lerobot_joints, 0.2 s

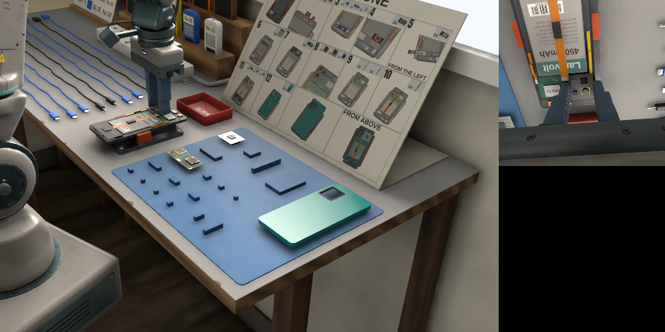R joints 14 9 18 122 -4 50 25, 444 23 38, 1 0 -100, 32 95 0, 28. Torso joints 389. Camera -329 -668 509, 73 46 -50, 55 -84 3
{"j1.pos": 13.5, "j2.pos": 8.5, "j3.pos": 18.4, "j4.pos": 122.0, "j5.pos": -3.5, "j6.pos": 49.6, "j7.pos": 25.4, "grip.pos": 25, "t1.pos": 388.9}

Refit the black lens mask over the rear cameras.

{"j1.pos": 13.5, "j2.pos": 8.6, "j3.pos": 18.4, "j4.pos": 122.1, "j5.pos": -3.5, "j6.pos": 49.5, "j7.pos": 25.4, "grip.pos": 39, "t1.pos": 388.8}
